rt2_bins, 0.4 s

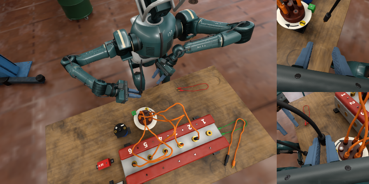R 376 -232 1073, 22 80 -56, 97 -26 1, 13. L 290 -87 1009, 19 -66 -72, -98 -18 -10, 42. Base. Camera 664 -287 1711, -43 9 -90, 34 94 -7

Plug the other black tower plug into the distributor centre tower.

0 128 128 128 128 128 128 255 138 82 112 136 108 129 175 128 128 128
